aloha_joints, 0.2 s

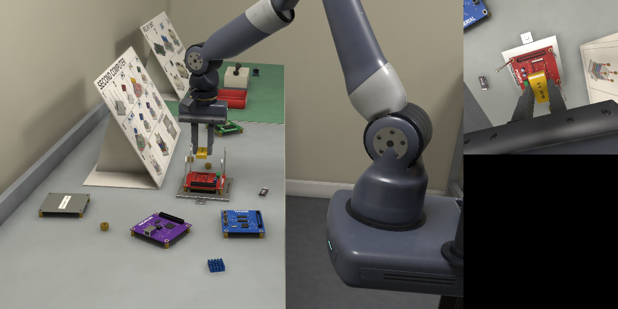R joints 25 38 88 0 55 65, 472 -190 104, -1 0 -100, 100 1 -1, 24. Torso joints 537. Base. Camera 315 1042 605, 6 -92 -38, -100 -9 4
[0.432, 0.658, 1.534, 0.000, 0.956, 1.128, 0.22, 0.537, 0.000, 0.000, 0.000]

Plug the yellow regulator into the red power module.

[0.430, 0.730, 1.559, -0.006, 0.855, 1.137, 0.13, 0.537, 0.000, 0.000, 0.000]
